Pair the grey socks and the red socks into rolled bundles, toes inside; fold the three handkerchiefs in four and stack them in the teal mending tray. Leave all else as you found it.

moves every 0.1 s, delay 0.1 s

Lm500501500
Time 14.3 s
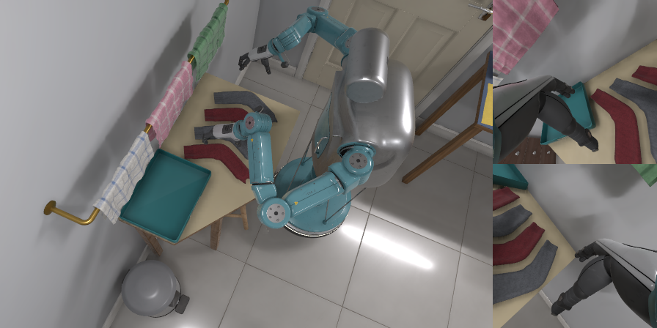C566 R541817492500600500401500515096t515488623i521606624m504606625e604796545 L509802399500600500599500486096t515512623i521394624m504394625e548776327

R495500494t500506501i500494501m500494500 L503502501500501500500t500494501i500506501m500506500
R488501486500499500500t500511501i500489501m500488500 L507505504500503500500t500489501i500511501m500512500
R482503479t500511501i500488501m500488500 L510509505500504500500t500489501i500512501m500512500
R479503475500499500500t500512500i500488500m500488500 L512510506500505500500t500488500i500512500m500512500
R477503473500498500500t500512500i500489500m500488500e471500480 L513511507500506500500t500488500i500511500m500512500
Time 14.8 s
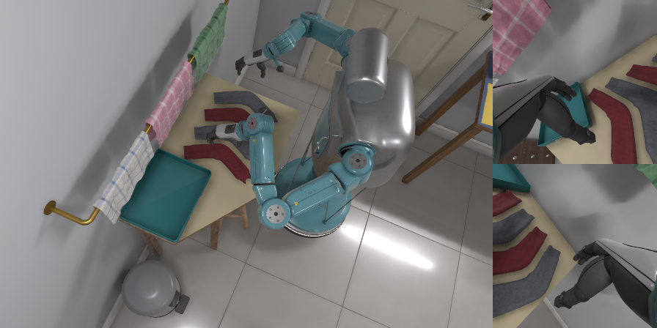C566 R535818486500600500401500514080t515499624i521594626m504595625e598798541 L512805400500600500598500481080t515501624i521406626m504406625e548778326

R476504471t500512500i500489500m500488500e472497480 L514512508500506500500t500488500i500511500m500512500
R474505470500498501500t500513500i500489500m500488500 L515513508500507500500t500488500i500511500m500512500
R474506469500498501500t500501500i500497500m500496500e473497477 L515514508500507500500t500494500i500506500m500507500
R474507469500498500500t500508499i500495499m500498499e475494477 L515515508500508499500t500493500i500504500m500502500
R473507469500498500500t500501500i500497500m500497500 L515516509500508499500t499500500i500502500m500502500
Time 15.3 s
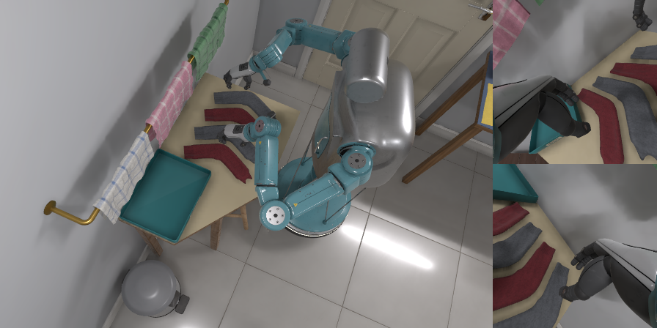C566 R522820471500600500401500510052t515513624i521580626m504580625e582798529 L520812404500600500595500470049t515486624i521421626m504422625e549781326

R474507469500497501500t500504500i500495500m500495500 L515516508500508500500t500497500i500504500m500504500
R475509470499497501500t500503500 L515517508501508500500t500496499i500504499m500502499
R476510471499497501500t500508499i500495499 L514517508501509500500t501484497i500511498m500505499
R477511473t501518497i500489498m500496499 L514518507500509500500t500499500i500502500m500501500
R478512474500498500500t500501500i500498500m500499500 L513519507500509500500t500493500i500505500m500504500
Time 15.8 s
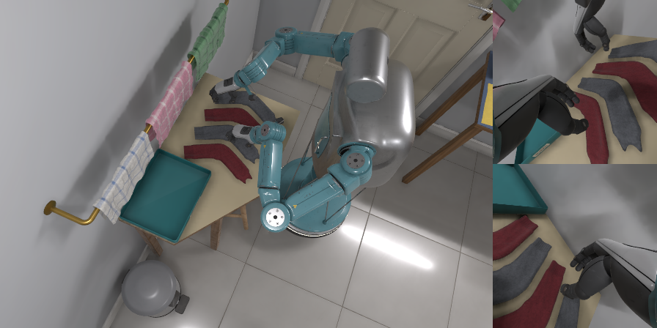C566 R508825455500600500400500506039t515521624i521573625m504575625e571797515 L527820409500600500589500455033t515476623i521430624m504426625e551786325

R480512476500497500500t500495501i500503501 L512518506500509500500t500506502i500495501m500499501
R481512478 L511518506500509500500
R483513479500498501500 L510518506500508500500t500505500
R485514481500497501500t500499500e493497483 L509518505500508500500
R487514483i500501500e493493488 L508518504500508499500
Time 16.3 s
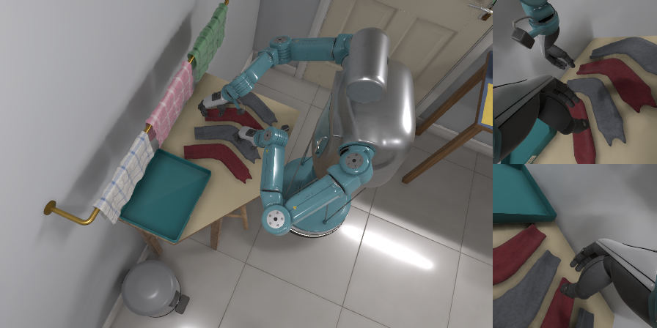C566 R498832443500600500400500501040t515519624i521574626m504574625e566797502 L534830412500600500581500442040t515480625i521426625m504425626e554791324

R488514486499498500500e493491490 L507517504500508500500
R490514488499498500500e494491490 L506517504500508500500
R492514489500498500500e495491491 L505516503501507500500
R493513491500498501500e497495492 L504515502501507500500
R494513493500498500500 L504515502500507500500
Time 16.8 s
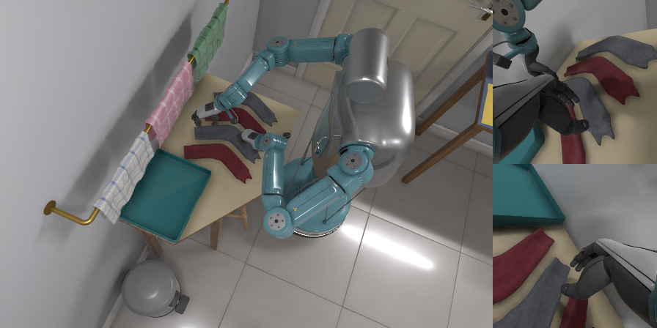C566 R492839437500600501400500498040t515519624i521575626m504574625e562792496 L537839413500600500572500431040t515481624i521425625m504425626e556795323

R496512494500498500500 L503513502500506500500
R497512495 L503512501500505500500
R498511496500499501500 L502510500500504500500
R499508498500499500500 L501507501500503500500
L500503501
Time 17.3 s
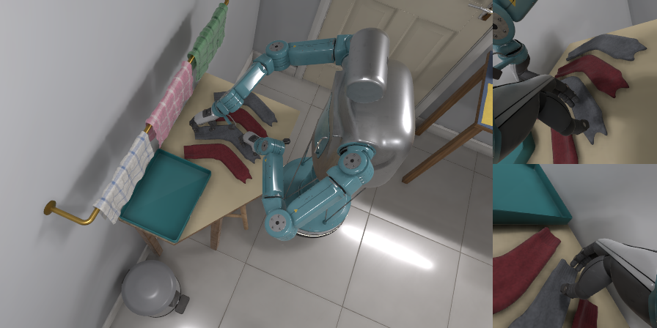C566 R490845434500600501400500495040t515519624i521575626m504574625e562793492 L538845414500600500565500424040t515481624i521425625m504425626e558797322

hold
hold
R500502500 L500502500
R499504500 L500504500
R500506500 L500506500
R500506500 L500507500e500499500
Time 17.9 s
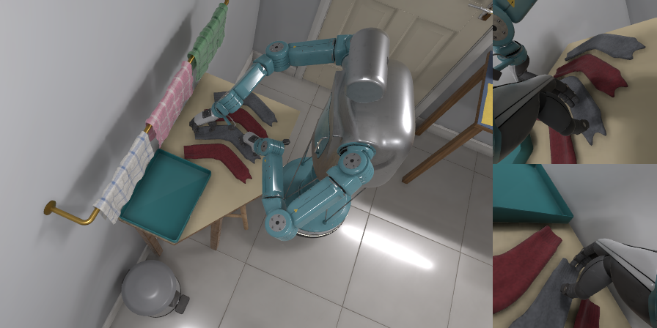C566 R490847434500600501400500495040t515519624i521575626m504574625e562794492 L538846414500600500565500424040t515481624i521425625m504425626e558798322

R500507500 L500508500
R500507500 L500507500
R500507500 L500507500
R500505500 L500505500
R500503499
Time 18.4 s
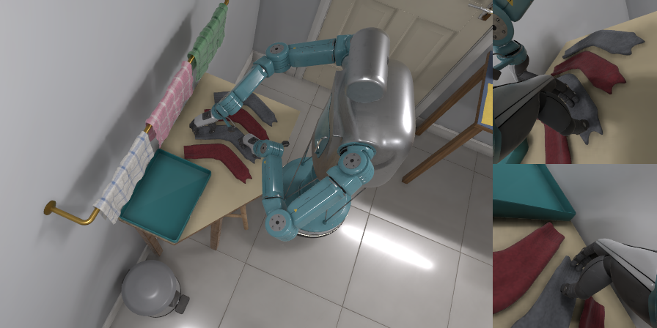C566 R490850434500600501400500495040t515519624i521575626m504574625e562795491 L538850414500600500565500424040t515481624i521425625m504425626e559799322

hold
R500500500
hold
hold
R500501500499500502500t500505500i500495500m500495500 L500501500501500500500t500495500i500505500m500506500
R500502500499500503500 L500502500501500501500
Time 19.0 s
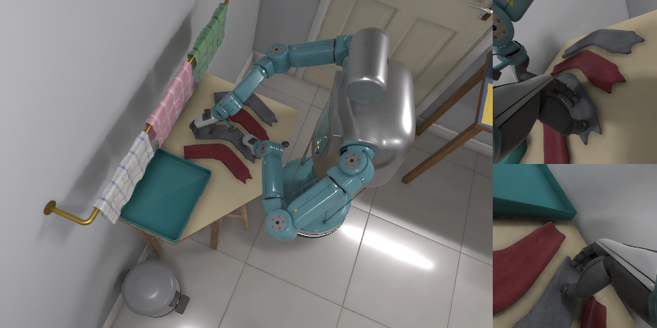C566 R490851434500600500400500495040t515519624i521575626m504574625e562796491 L538851414500600500565500424040t515481624i521426625m504425626e559799322

R502502500i500495500m500495500 L499502500i500505500
R502502501t500504500i500494500m500495500 L499502501t500496500i500505500m500506500
R502502501t500504500i500494500m500495500 L498501502i500505500m500506500
R503502501t500504500i500494500m500495500 L498501502t500497500i500505500m500506500
R503502501t500504500i500494500m500495500 L498501502t500496500i500506500m500506500
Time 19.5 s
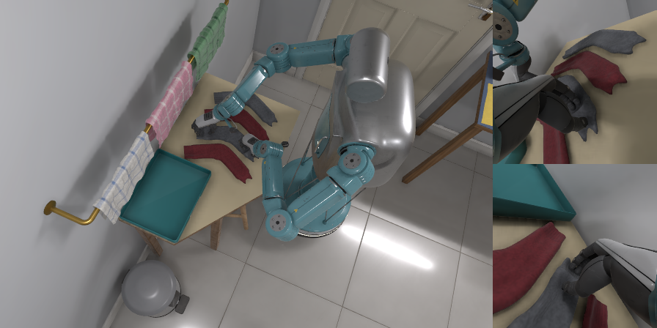C566 R491851434498600499400498494026t515525624i521565626m504566625e563796492 L538851415499600501565502424026t515475624i521433626m504434626e559799322

R503502501t500504500i500494500m500495500 Li500506500m500506500
Rt500504500i500494500m500495500 L499501502t500496500i500506500m500506500
R502501501t500504500i500494500m500495500 L498502502t500496500i500506499m500506499
R503502501t500505500i500494500m500495500 L498502502t500496500i500506499m500506499
R503502500t499505500i500493500m500495500 L498501502t500496500i500506500m500506500
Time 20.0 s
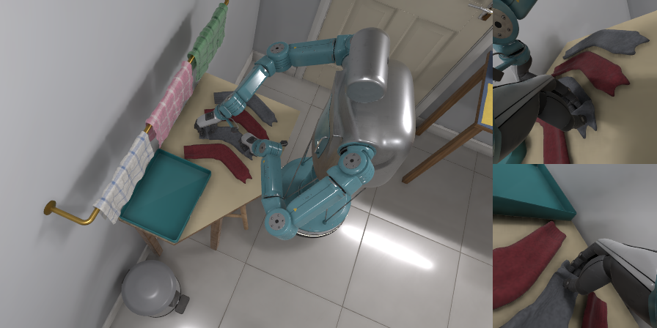C566 R492851434498600500400498495013t516530624i521557626m504559625e563797493 L537851416499600501565502424013t515471624i521441625m504443625e558800324

R503502500t499505500i500493499m500495500 L498501502t500495500m500505500
R503502501t500505500i500492498m500495500 L498501502t500495500i500505500m500505500
R503502501t500506500m500495500 L499501502t500495500i500506500m500505500
R502502501t500506500m500495500 L499501502t500494500i500506499m500505500
Rt500506500m500494500 L499502501t500494500i500505499m500504500
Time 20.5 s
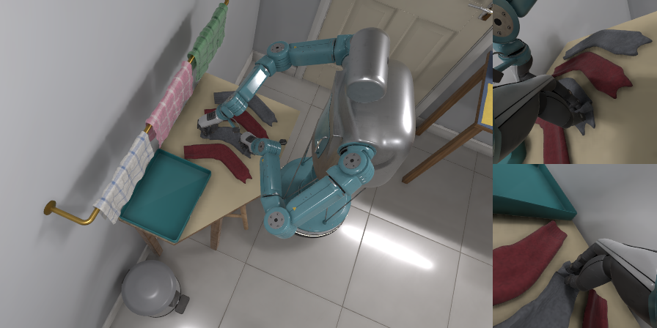C566 R494851434497600499400497494000t515536625i522551626m504552626e564797495 L536851417499600501565501424001t515465625i521448626m504450626e558800325

R501502501t500503499i499498499m500499499 Lt500493500i500504499
Rt500510497i499492497m500496498 L500502500t500491497i499505498m500503498
Rt501516495i498488496m500494497 Lt501484495i499510496m500506497
Rt502520493i498485494m501493497 Lt502478492i498514494m501508496
Lt502479493
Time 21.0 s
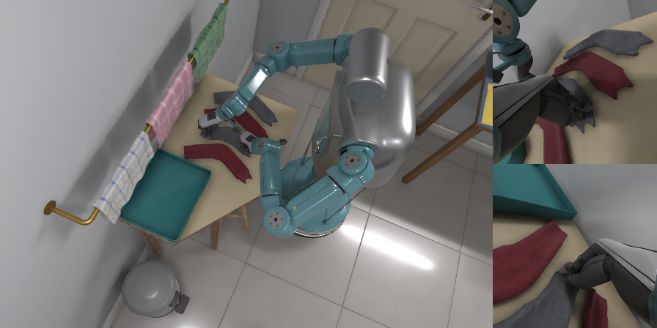C566 R494851434497600499400497494000t515537625i521551626m504549626e564797495 L536851417499600501565501424000t515464625i521450626m504452626e558800325

Rm501494497
hold
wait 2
R500496501 L500496500
R500491501 L500490500
R500485501 L500485501
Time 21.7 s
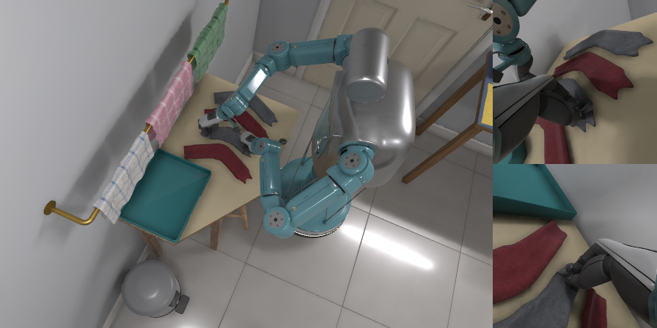C566 R494850434498600500400498495000t514537625i520550625m504549626e564797495 L536850417499600501565501424000t515464625i519450625m505452626e557800325

R500482501 L501483501
R500481501 L500481501
R500482501 L501481502
R501482502 L501483502
R501484503 L501484503
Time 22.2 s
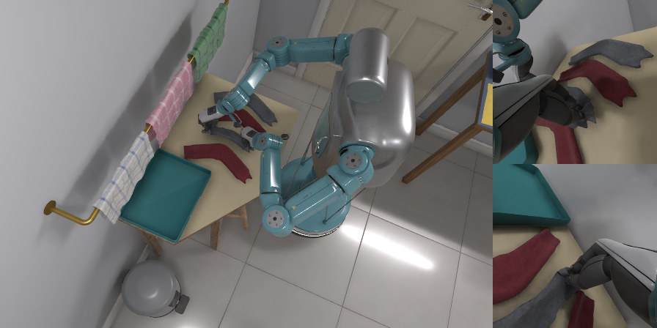C566 R494841435498600500400498495000t514537625i520550625m504548626e562793497 L536841418499600501565501424000t515464625i519450625m505452626e555796325

R501487503 L501487503
R501489503 L501489503
R501491503 L501491503
R501493503e500501502 L501493503
hold
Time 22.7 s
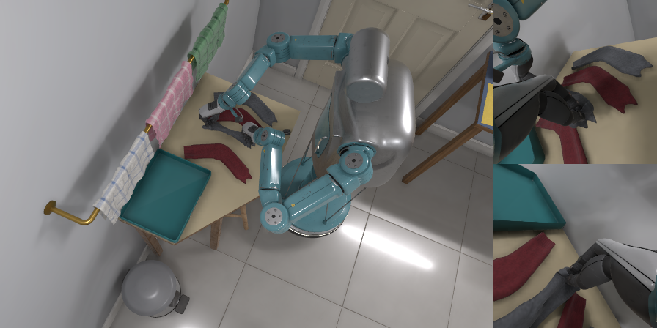C566 R495834437498600500400498495000t514537625i520550625m504548626e562790499 L537834419499600501565501424000t515464625i519450626m505452626e553794327

L500499500
R500500500
hold
hold
hold
L500500500
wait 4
R502497504 L502497504e496496503
R503494508 L504494509
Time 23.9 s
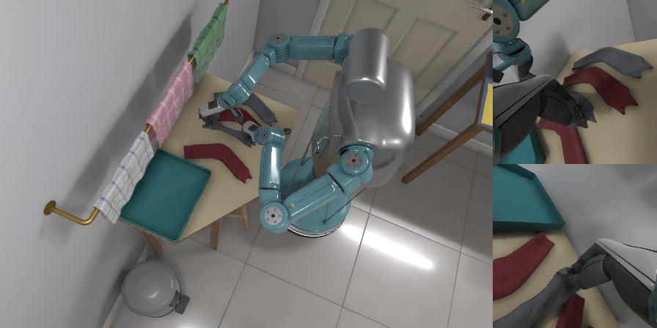C566 R495834437498600500400498494000t514537625i520550625m504548626e562790499 L537834420499600501565501424000t515464625i519450626m505452626e553793327

R504491513 L505491513
R505491514 L505491514
R507491517 L506491516
R508491519 L507492519
R508492521 L508492521
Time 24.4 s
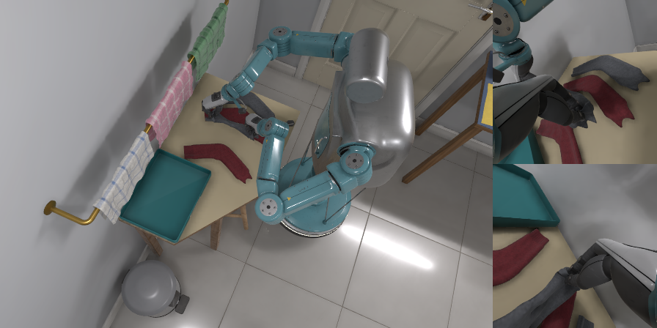C566 R498829444497600500400497495000t514537625i520550625m504548626e563789506 L540829427499600501565501424000t515464625i519450626m505452626e549792334

R508494522 L509493523
R510496524 L510495525
R511497526 L510498526
R511499528 L511499528
R511501529 L511501529
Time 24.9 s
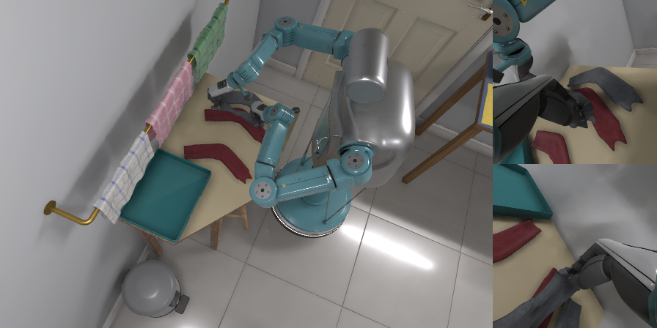C566 R503827457497600500400497495000t514537625i520550625m504548626e569787518 L545827439499600501565501424000t515464625i519450626m505452626e545793348

R511503530 L512503529e497501532
R511504530 L512504529
R511505529 L512505530501500500500
R511507528 L511507529
R511508527 L511507527
